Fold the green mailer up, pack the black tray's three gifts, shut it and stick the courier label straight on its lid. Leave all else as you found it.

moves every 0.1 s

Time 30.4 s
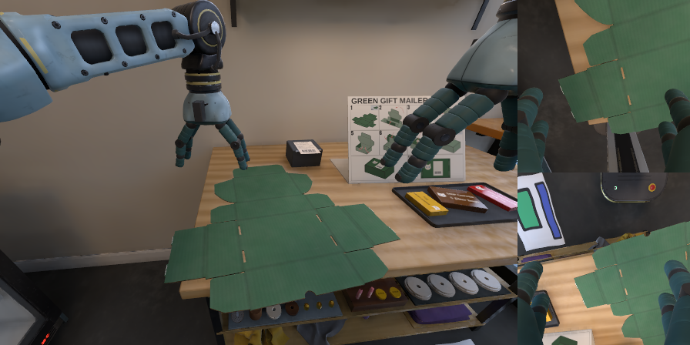C530 R555528296500600500400500509112t519434631i519566631m481566631r481434631e594505238 L474548341500600500600500491112t519566631i519434631m481434631r481566631e430511281 E505530

R500500499 L499500499
R499498499 L500498499
R499494499e500495501 L500494499e501496501
R499489499e500489501 L500489499e501489501
R500483499e500482501 L499483499e500482501
R500477498e500477501 L499477499e500478501
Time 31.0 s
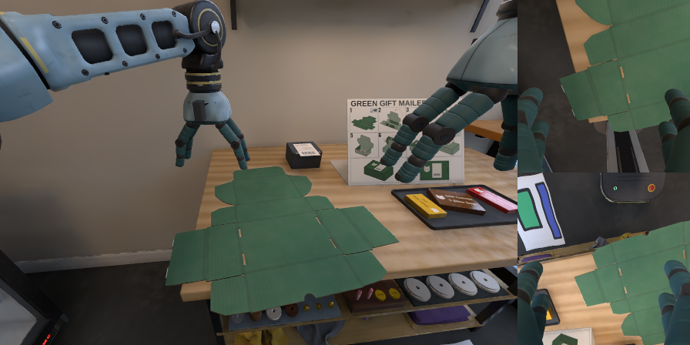C530 R555528296500600500400500509112t519434631i519566631m481566631r481434631e594505238 L474548341500600500600500491112t519566631i519434631m481434631r481566631e430511281 E505530

R500471499e498474501 L499471499e502475501
R499467499e497472502 L500467499e503474501
R499468499e497472502 L500468498e503473501
R499470499e498473501 L500470498e502474501
R500473499e499474501 L499472499e501474501
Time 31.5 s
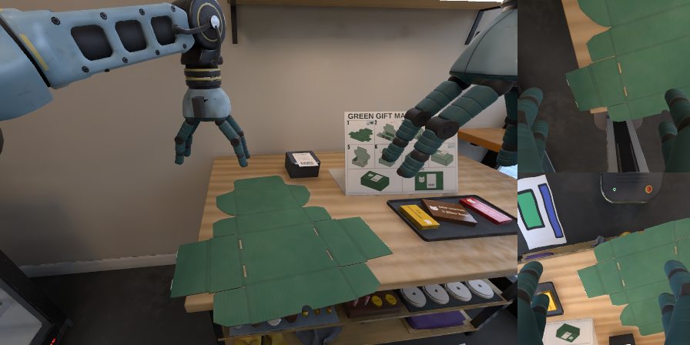C530 R555527296500600500400500509112t519434631i519566631m481566631r481434631e593504239 L475547341500600500600500491112t519566631i519434631m481434631r481566631e431511281 E505530

R500473499e499474501 L499473499e501474501
R499474499e500474501 L499474499e501474501
R499473498e500474501 L500474499e501474501
R499473498e500473501 L500473499e501474501
R500474499e500473501 L499474499e500474501
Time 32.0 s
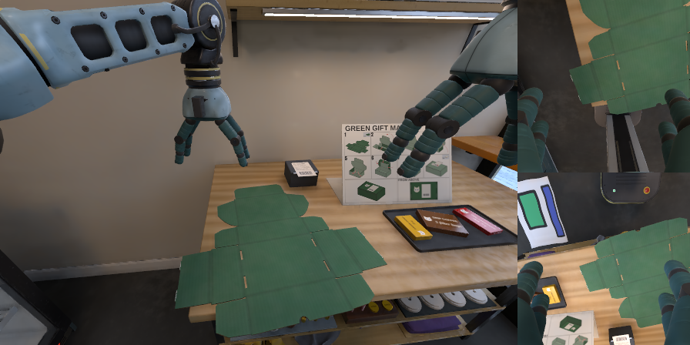C530 R555527296500600500400500509112t519434631i519566631m481566631r481434631e593504238 L475547341500600500600500491112t519566631i519434631m481434631r481566631e431511281 E505530

R500474499e500473501 L499473499e500474501
R500473499e500473501 L499473499e500474501
R499472499e500473501 L500473499e501474501
R499472499e499473501 L500472499e501474501
R499473499e499473501 L499473498e501474501
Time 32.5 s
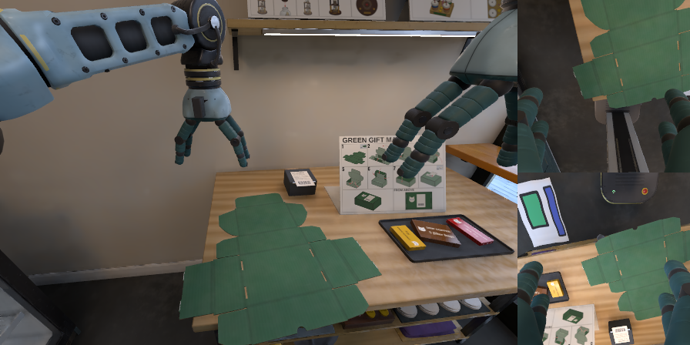C530 R555527296500600500400500509112t519434631i519566631m481566631r481434631e593504238 L475547341500600500600500491112t519566631i519434631m481434631r481566631e431511281 E505530

R499473498e500474501 L499473498e501474500
R499473498e500474501 L499473499e501474501
R500473498e500473501 L500473499e501474501
R500474499e500473501 L500474499e501474501
R500476499e501474501 L500476499e499474501
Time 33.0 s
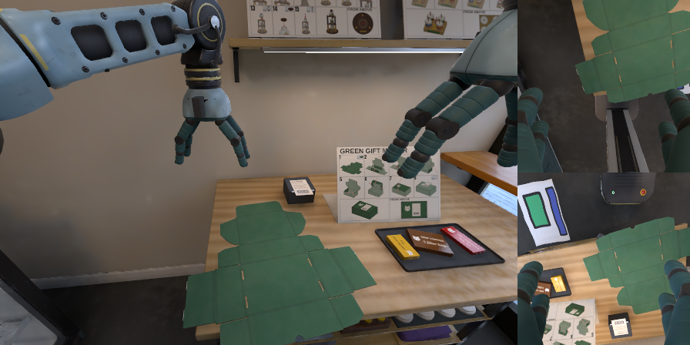C530 R555527296500600500400500509112t519434631i519566631m481566631r481434631e593504238 L475547341500600500600500491112t519566631i519434631m481434631r481566631e431511281 E505530

R499481499e502477501 L499481498e498476501
R499487499e502484501 L499487498e498484501
hold
hold
hold
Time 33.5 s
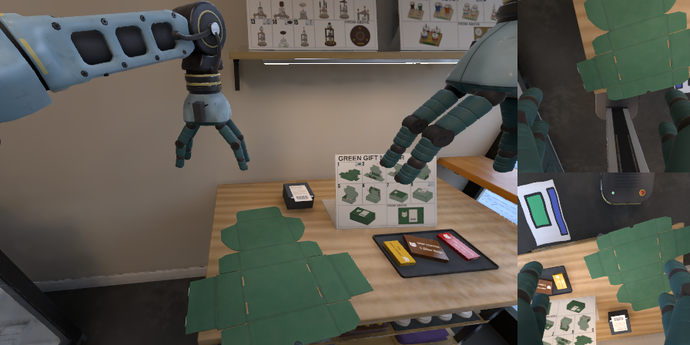C530 R555529296500600500400500509112t519434631i519566631m481566631r481434631e594505238 L474549341500600500600500491112t519566631i519434631m481434631r481566631e430511281 E505530

hold
hold
B500498501
B501490508
B503477520
R504500499 B505463530
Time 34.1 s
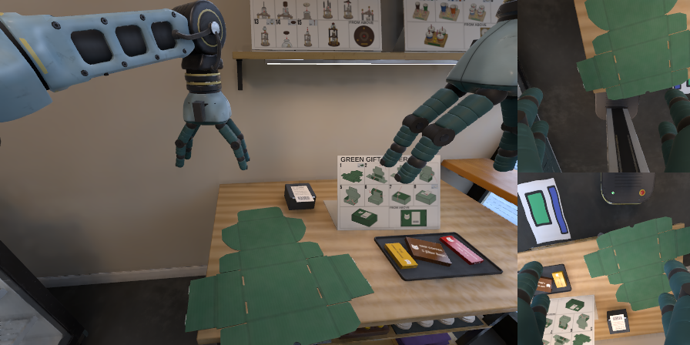C530 R555528296501600500400501509112t519434631i519566631m481566631r481434631e596505239 L475549341500600500600500491112t519566631i519434631m481434631r481566631e432511281 E505530

B507454537
B508450540
B507452540
B506458535
B504469526
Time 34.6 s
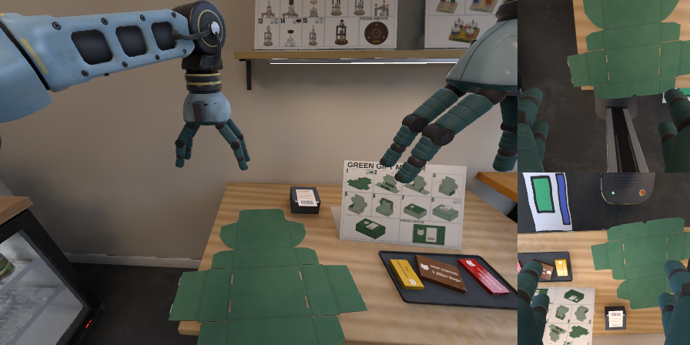C530 R555529296499600500400499509112t519434631i519566631m481566631r481434631e593505238 L474548341499600500600501491112t519566631i519434631m481434631r481566631e428511281 E505530

B502483514
hold
hold
hold
hold
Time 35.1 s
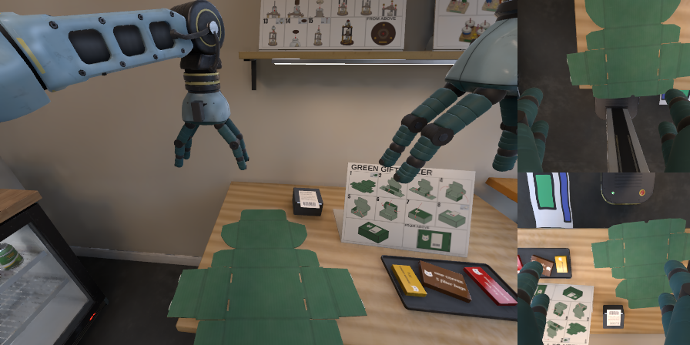C530 R555528296500600500400500509112t519434631i519566631m481566631r481434631e595505238 L474548341500600500600500491112t519566631i519434631m481434631r481566631e430511281 E505530

hold
hold
hold
hold
hold
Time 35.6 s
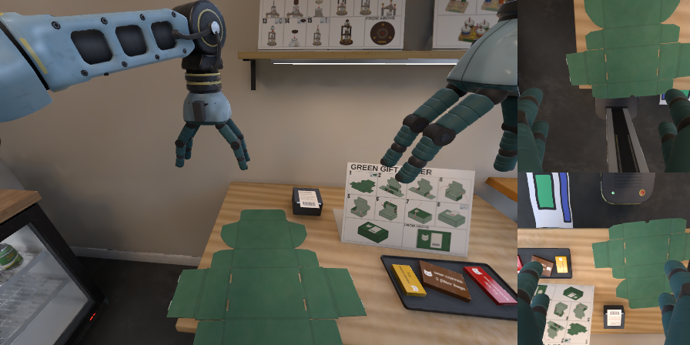C530 R555528296500600500400500509112t519434631i519566631m481566631r481434631e594505238 L474548341500600500600500491112t519566631i519434631m481434631r481566631e430511281 E505530

hold
hold
E499502
E495518
E489544
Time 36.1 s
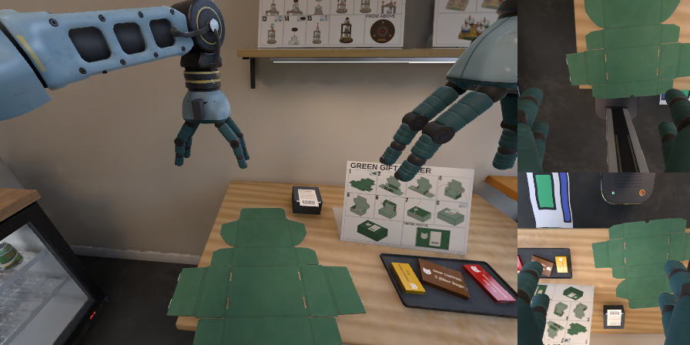C531 R554528296500600500400500508112t519434631i519566631m481566631r481434631e594504239 L474548341500600500600500491112t519566631i519434631m481434631r481566631e429511281 E505531

E483568
E482573
E486556
hold
hold
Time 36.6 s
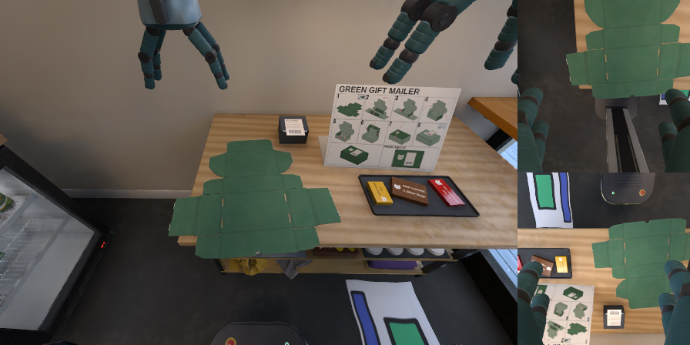C549 R549520303500600500400500501112t519434631i519566631m481566631r481434631e593497249 L465540341500600500600500499112t519566631i519434631m481434631r481566631e425503278 E500549

hold
hold
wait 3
L499502499500499500500
L496511502500495501500e496506505
L492526505499488502500e490514511
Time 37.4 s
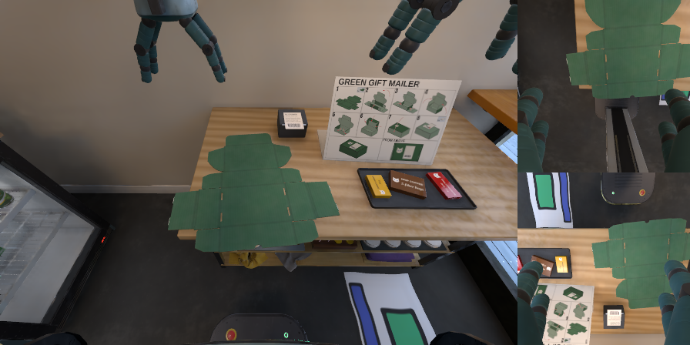C550 R549520304500600500400500500112t519434631i519566631m481566631r481434631e593497249 L464541342499600500600501501112t519566631i519434631m481434631r481566631e425503278 E500550

L488544509499481503500e483524517
L484560512499473503500e476534521
L481574512501466503500e470543522
L479582511504460503500e464552520
L478586508508455501500e460559515
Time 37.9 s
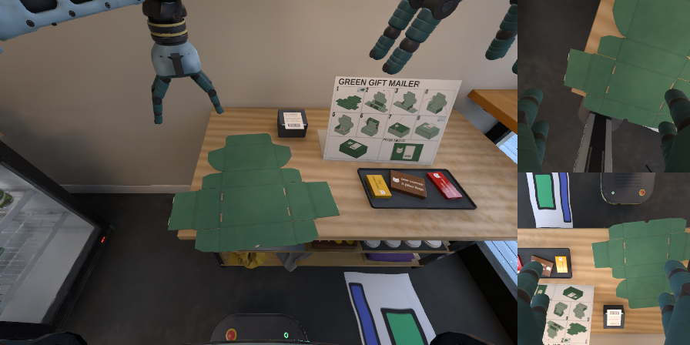C550 R549520304500600500400500500112t519434631i519566631m481566631r481434631e593497249 L458567347495600498591505541112t519566631i519434631m481434631r481566631e414518286 E500550

L478584506511451499500e458565508
L478578503514449496500e459565500
L478568501517449494500e460562491
L478557500518451492500e463556484
L478545499518454490500e467549480
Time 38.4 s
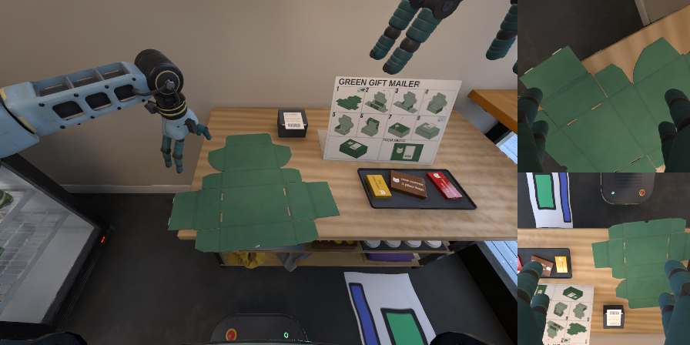C550 R549520303500600500400500500112t519434631i519566631m481566631r481434631e593497249 L449599349496599515540487591112t519566631i519434631m481434631r481566631e397544286 E500550

Re499500502 L479534498517460490500e473539478
L482523498515467491500e479528480
L487514498511476493500e485519484
L492508499507485496500e492511491
Le497507496
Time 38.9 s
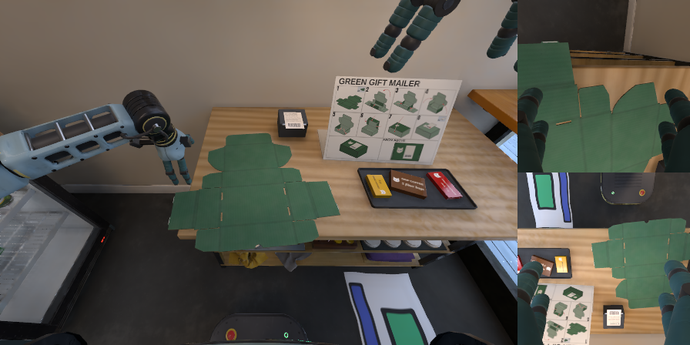C550 R549520304500600500400500500112t519434631i519566631m481566631r481434631e593497249 L442609350497594533494467594112t519566631i519434631m481434631r481566631e388556278 E500550

L499501499
hold
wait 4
L501499498
L501498498
hold
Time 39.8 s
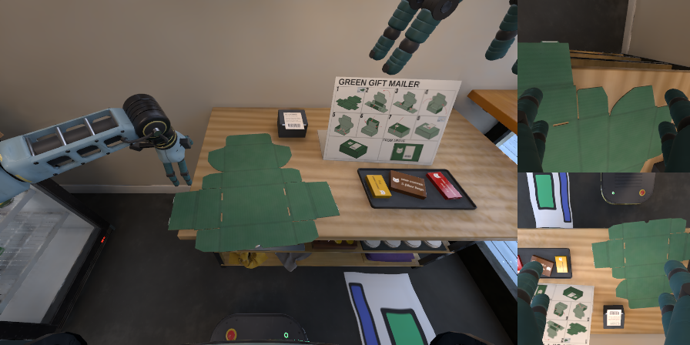C550 R549520304500600500400500500112t519434631i519566631m481566631r481434631e593497249 L442610349497594534492466594112t519566631i519434631m481434631r481566631e388557278 E500550

hold
hold
hold
R502501502501502500500
R507505508504505500500
R514510517507509501500
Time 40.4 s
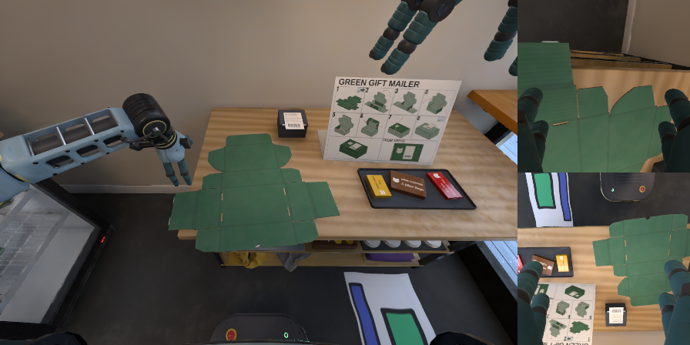C550 R550521306500600502400500504112t519434631i519566631m481566631r481434631e593497249 L442610349497594534492466594112t519566631i519434631m481434631r481566631e388557278 E500550

R522516527511513501500
R531521536515518502500
R540527545519521502500
R547532551522524502500e528523497
R554538556525525503500
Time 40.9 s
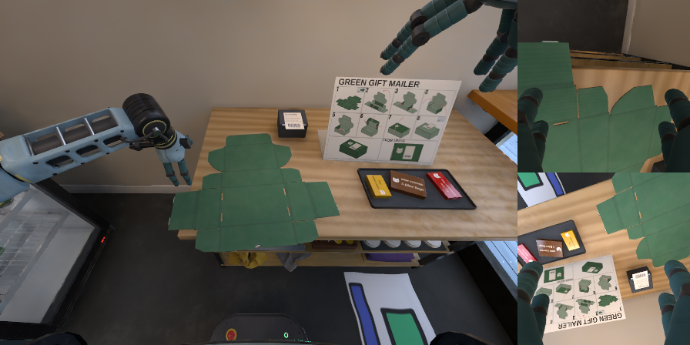C550 R565532324501597526405493531112t519434631i519566631m481566631r481434631e601503248 L442610349497594534492466594112t519566631i519434631m481434631r481566631e388557278 E500550

R557543558529524504500
R556547558532522505500
R550551555534518507500
R537553549535512510500
R517554541536505514500
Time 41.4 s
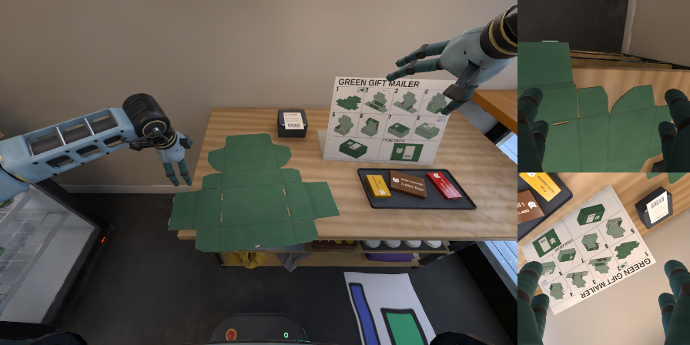C550 R586553349504576565419465547112t519434631i519566631m481566631r481434631e615520245 L442610349497594534492466594112t519566631i519434631m481434631r481566631e388557278 E500550

R495550530537497518500e528562485
R477538521538491520500e521557485
R471517514537486519500e514545486
R476496510536483515500e508532489
R485482506534480508500e506524488 L499500499
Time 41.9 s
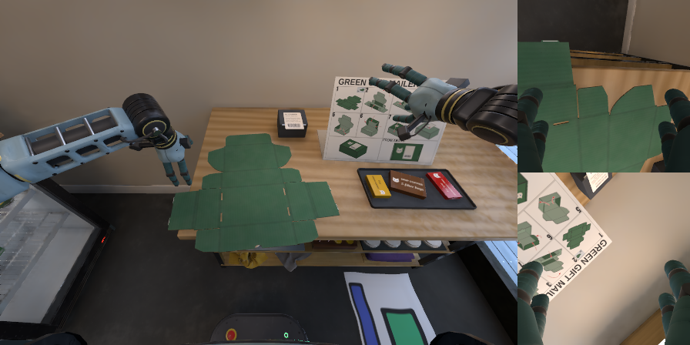C550 R579561359479530593429430506112t519434631i519566631m481566631r481434631e624540239 L442610349497594534492466594112t519566631i519434631m481434631r481566631e388557278 E500550

R488479501533476500500e505530491
R482485495531472492500
R468496491529469485500
R452511488526466480500
R437528485521463475500
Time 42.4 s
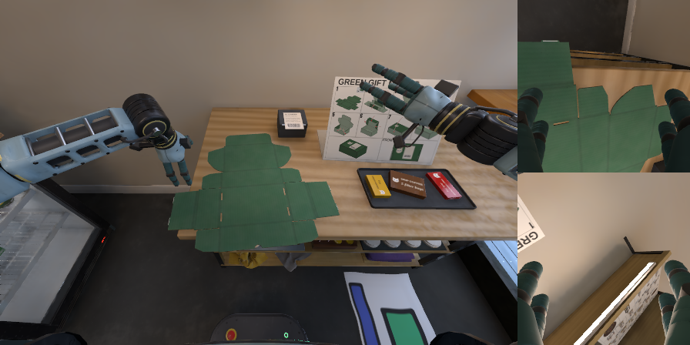C550 R567558357442499581429452449112t519434631i519566631m481566631r481434631e625555239 L442610349497594534492466594112t519566631i519434631m481434631r481566631e387557278 E500550

R427544482515461469500
R425556479511461464500
R429565478507462459500
R439570480505464455500
R454571484504468452500
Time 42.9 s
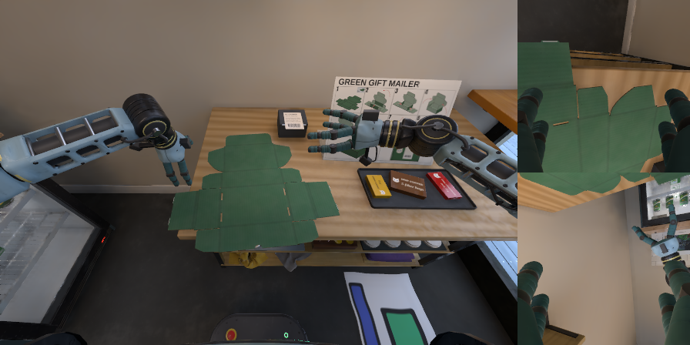C550 R537584349414532541456495410112t519434631i519566631m481566631r481434631e619568255 L442610349496594534492466594112t519566631i519434631m481434631r481566631e388557278 E500550

R471568490504473450500
R488561497504478449500
R502550505505483449500e476487541
R514538511506488451500e477482537
R522526516508492454500e478481532
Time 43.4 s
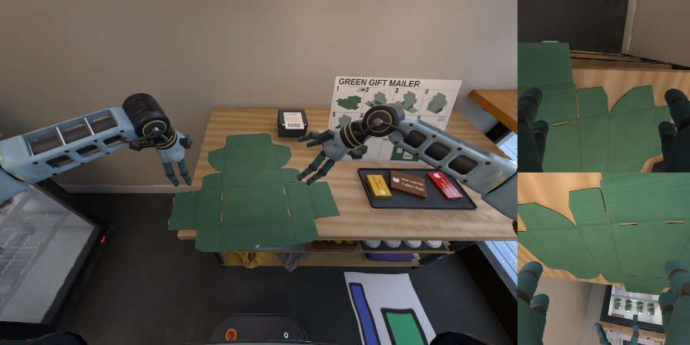C550 R535609349448582523490521403112t519434631i519566631m481566631r481434631e610566273 L442610349497594534492466594112t519566631i519434631m481434631r481566631e388557278 E500550

R526514519508495458500e480482526
R526505520509498463500e482482522
R524498518508500469500e484485518
R520495515508501476500e487488514
R515494511506501483500e491491509
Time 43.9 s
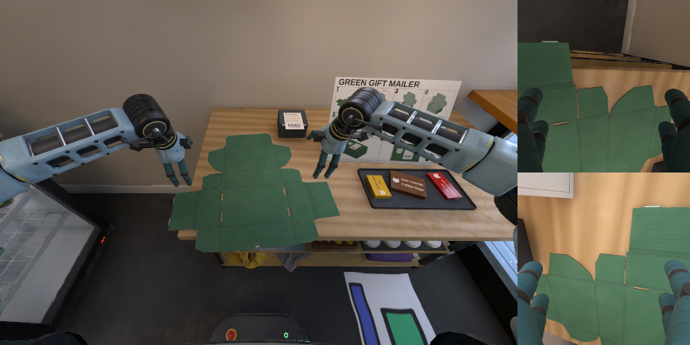C550 R546611357491594532506532406112t519434631i519566631m481566631r481434631e603559282 L442610349497594534492466594112t519566631i519434631m481434631r481566631e388557278 E500550

R509495507504500489500e494493506
hold
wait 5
R500499498
hold
hold
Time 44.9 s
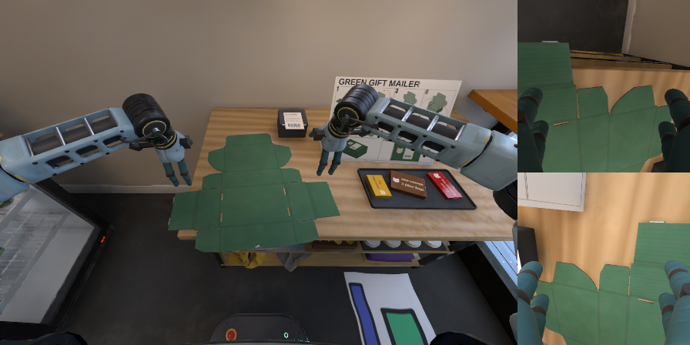C550 R548610358497594534508534406112t519434631i519566631m481566631r481434631e602557283 L442610349497594534492466594112t519566631i519434631m481434631r481566631e388557278 E500550

hold
R500522504t500507500i500493500m500493500r500507500 L499522504t500493500i500507500m500507500r500493500
R500543509t500512500i500488500m500488500r500512500 L499543510500500499500t500488500i500512500m500512500r500488500
R499550512t500512500i500489500m500489500r500512500 L498550513t500488500i500512500m500512500r500488500
R499541512t500511500i500489500m500489500r500511500 L498541512t500489500i500511500m500511500r500489500
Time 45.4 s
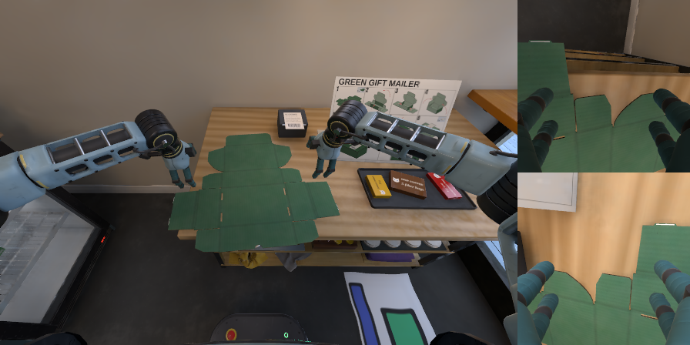C550 R548621361497594533508534406095t519445631i519556632m481556632r481444631e599561285 L441621352497594533492467594095t519555631i519444631m481444631r481556631e389561279 E500550

R499527510t500502500i500496500m500496500r500504500 L499528510t500498501i500504501m500504501r500496501
R499519507t500510501i500484501m500484501r500516501 L499519508t500490501i500516501m500516501r500484501
R500515507t500501500i500499500m500499500r500502500 L499514507t500498500i500503500m500503500r500497500
R500514508t500510500i500485500m500485500r500515500 L499513508t500489500i500515500m500515500r500485500
R500513509t500498499i500502499m500502499r500498499 L499513508t500502499i500496499m500496499r500504499
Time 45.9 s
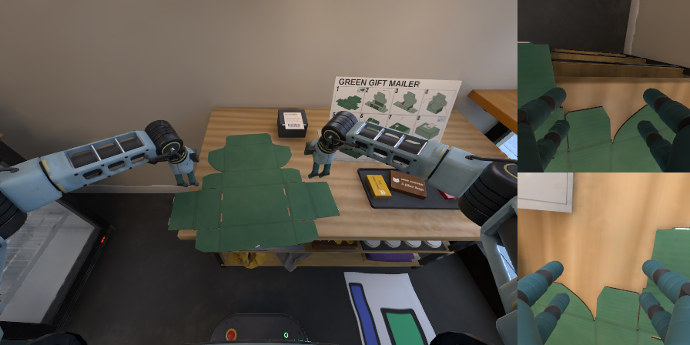C550 R548631366497594534508534406070t519456632i519542632m481542632r481458632e595565287 L441631357497594534492466594069t519544632i519458632m481458632r481542632e392565281 E500550

R499512508t500498499i500503499m500503499r500496499 L499513509i500496499m500496499r500504499
R499512508 L499512508
R499512507 L499511507
R499508504 L500508505
R500504502
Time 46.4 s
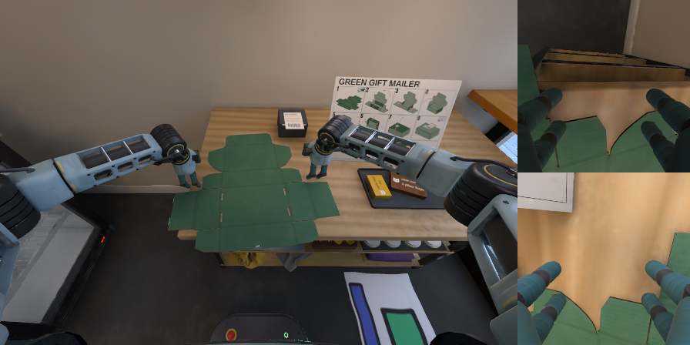C550 R547636369497594534508534406079t519452631i519547631m481547631r481452631e592568288 L441636360498594534491466594079t519548631i519453631m481453631r481547631e395567283 E500550

hold
hold
hold
R499500499 L500500499
R499503499 L499503498
R498505499 L498505498
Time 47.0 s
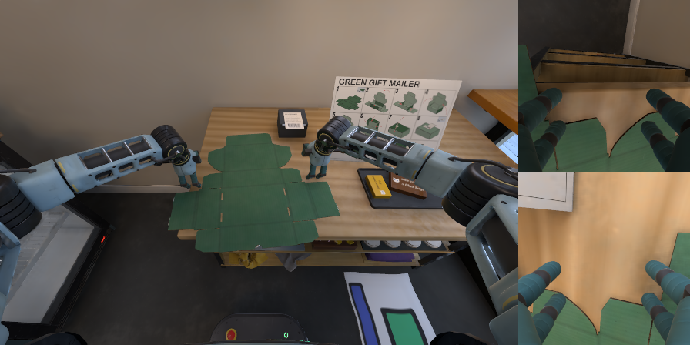C550 R547637369497594534509534406079t519452631i519547631m481547631r481452631e591568288 L441637360497594534492466594079t519548631i519453631m481453631r481547631e395567283 E500550

R498506498 L498506498
R498506498 L498506498
R498506498 L498506498501500501500
R500499499 L500499499500500500500i500499500
Ri500502500m500502500
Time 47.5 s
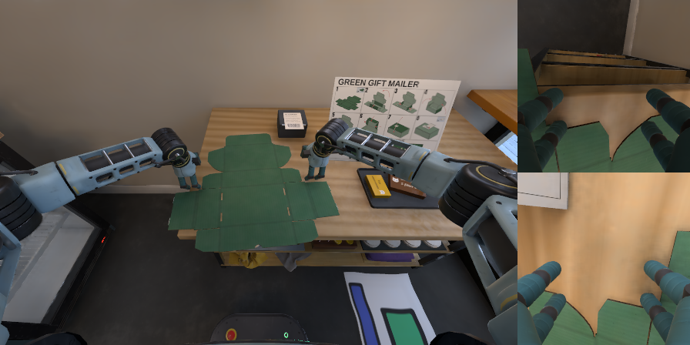C550 R546638369497594534509534406078t519452631i519546631m481546631r481452631e590569289 L440638360497594534492466594079t519548631i519453631m481453631r481547631e395568283 E500550

Lm500498500
Ri500502500m500502500 Li500498500
hold
hold
R498502495500501501500 L501502495501500501500
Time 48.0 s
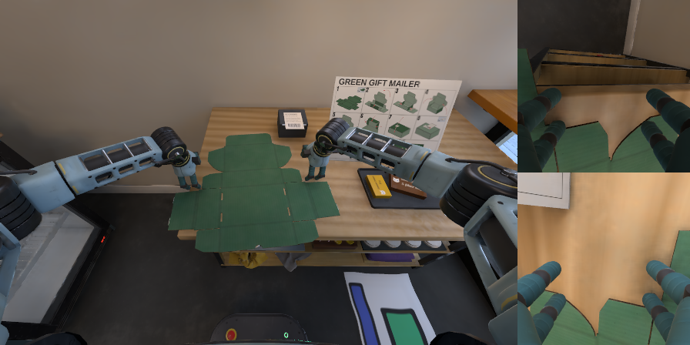C550 R547638369497594534508534406080t519452631i519548631m481548631r481452631e591569289 L440638360498594534492466594080t519548631i519452631m481452631r481547631e395568282 E500550

R496504492i500499500m500499500 L501504491
R496505490i500500499 L502504490
R498504489501500500500i500502500m500501500 L501504491
R500504480501501500500 L502504485501502500500
R502503469502502500500i500505500m500505500 L502503477m500495500
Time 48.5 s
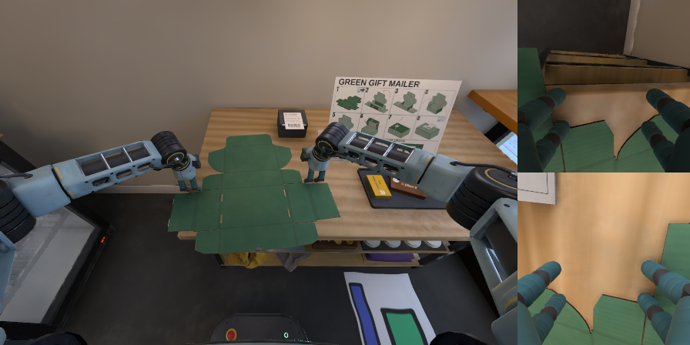C550 R546638364497594535507535406075t519452631i519543631m481543631r481452631e593569287 L441638356497594535493465593076t519548631i519456631m481457631r481547631e394568281 E500550

R503503460502503500500i500507500m500507499 L502503470502503500500i500494499m500494499
R503503457502503501500i500508500m500509499 L502503468502503500500i500492499m500492499
R502503456502503501500i500509500m500509499 L502503468502503500500i500492499m500491499
R502503458501503500500i500510499m500509499 L501503469502503500500i500491499m500491499
R502503468501503500500i500511499 L501503477m500491499
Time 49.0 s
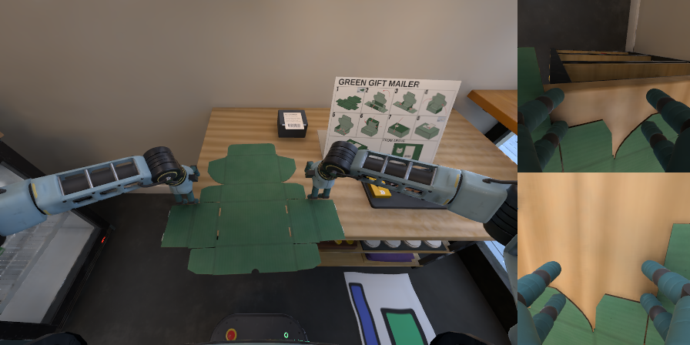C550 R547638348499593537503538407076t519452631i519544631m481546631r481452631e603569279 L441638344499593538497462593077t519548631i519455631m481455631r481547631e387568275 E500550

R501504481i500511499m500508500 L500504486i500491499
R501504491i500511499m500508500 L500504493500501501500m500491499
R500503495i500511499 L500503496i500491500
R500498498m500509499 L500497498m500490500
R500492499i500512499 L500491500i500490500
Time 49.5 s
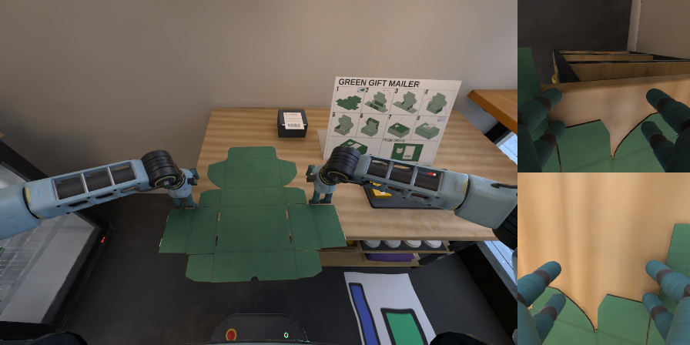C550 R547637344499593537502537407082t519452631i519550631m481550631r481452631e606569277 L441637341499593537498463593082t519548631i519450631m481450631r481547631e385567273 E500550

R500491500 L499491501i500491499m500492499
Ri500502499m500501500 L500493500i500500499m500498500
Ri500494500m500496500 L500497499i500505500m500504500
Ri500492501m500494501 Li500507501m500506501
hold
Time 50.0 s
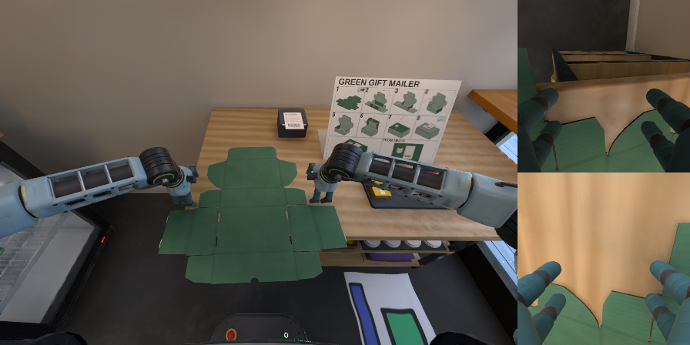C550 R547635345499593538502538407082t519452631i519551631m481550631r481452631e606568277 L441635342498593538498462593082t519548631i519450631m481449631r481547631e385567273 E500550

Li500503500m500504500
hold
R499498498500501500500t500505500i500495500m500495500r500505500 L500498500500499499500t500495500i500505500m500505500r500495500
R493493490498505501500 L497490503496495493500t500489500i500512500m500512500r500489500
R486488480497511502500i500496500 L495482507492491486500t500489500i500512500m500512500r500489500
R479490469495517503500t500503500i500496500m500496500r500504500e493500507 L495480510487486479500t500489500i500512500m500512500r500489500
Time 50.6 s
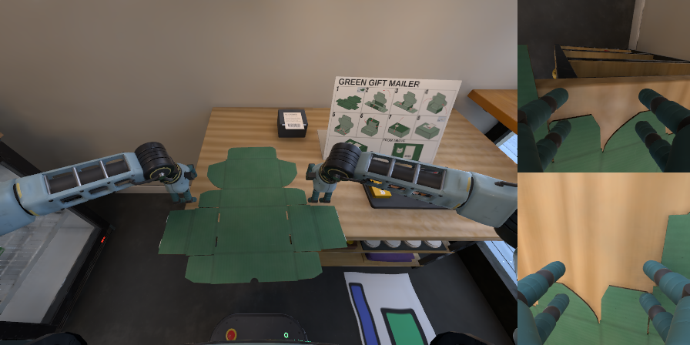C550 R545633342500593536496536407072t519456631i519545631m481545631r481456631e605568277 L441633343503594534491466594062t519539631i519461631m481460631r481539631e384566272 E500550

R475496462494521503500t500508500i500489500m500489500r500511500e490503509 L496484511484483475500t500499500i500501500m500501500r500499500
R473501459493524504500t500500501i500499500m500499500r500501500e488506510 L497488512483481472500t500493499i500511499m500510499r500489499
R473504457493525504500t500498500r500498500 L497491512483480471500t500495500i500505500m500505500r500495500
R473504457493525505500r500495500 L497492512483480471500m500505500
R473504456493525505500 L497492511482480472500t500492499i500511498m500512498r500488498
